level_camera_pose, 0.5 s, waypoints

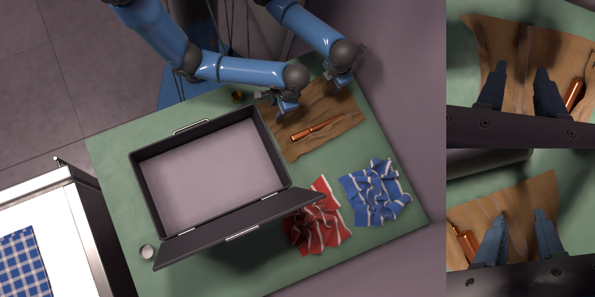R 177 1286 426, -11 99 -9, -35 4 94, 36. L 364 1286 517, 12 99 0, 48 -6 -87, 36. Base. Camera 1339, 0 97 22, 100 0 0
R544821357489599491465504594036 L591821379512599500548494413036 B500500500

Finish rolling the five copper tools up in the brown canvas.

R538828364495600497475502597036 L587827389511599505560497420036
